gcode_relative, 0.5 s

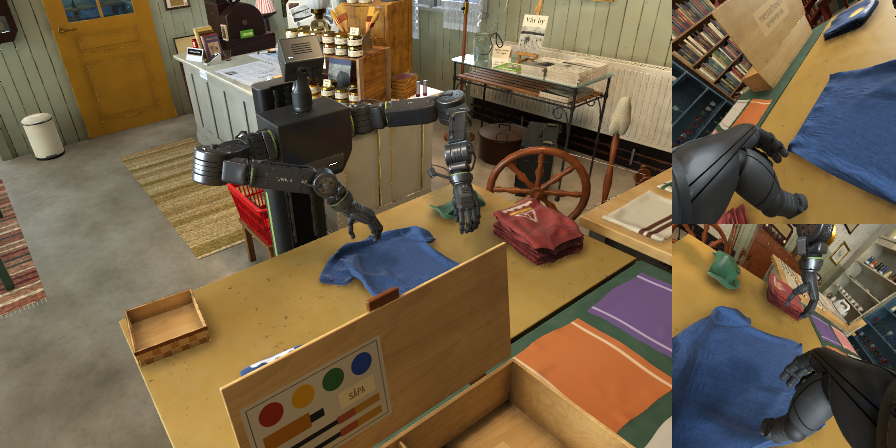R 488 -65 122, 0 0 -100, 58 82 0, 49, tips 13 9 104, 17 70 105, 4 70 105, -10 71 102, -23 72 92. L 598 192 113, 0 0 -100, -90 44 0, 49, tips 13 -9 104, 17 -70 106, 4 -70 105, -11 -70 103, -23 -73 91. Base. Camera 1507 -702 888, -75 41 -52, 51 85 -8

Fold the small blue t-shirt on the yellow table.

T1 G91 G1 X-15.7 Y82.9 Z-6.9 A0.2 B0.3 C9.4 S49.2
T2 G91 G1 X33.3 Y-9.0 Z-12.3 A0.1 B0.1 C7.3 S49.0
